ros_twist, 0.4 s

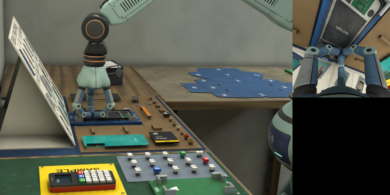R 593 -33 15, 1 -1 -100, -12 99 -1, 10, tips 0 -12 132, 11 7 132, -12 6 132. Base. Camera 622 1274 435, -13 -96 -26, -99 12 6

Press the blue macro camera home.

twist: {linear: {x: 0.000, y: 0.000, z: 0.010}, angular: {x: 0.00, y: 0.00, z: 0.00}}
gripper: {position: 0.018}
thumb: {thumb_x: 0.000, thumb_y: -0.016, thumb_z: 0.001}
index: {index_x: 0.015, index_y: 0.008, index_z: 0.000}
middle: {middle_x: -0.015, middle_y: 0.009, middle_z: 0.000}
cmd_vel: {linear: {x: 0.000, y: 0.000}, angular: {z: 0.000}}
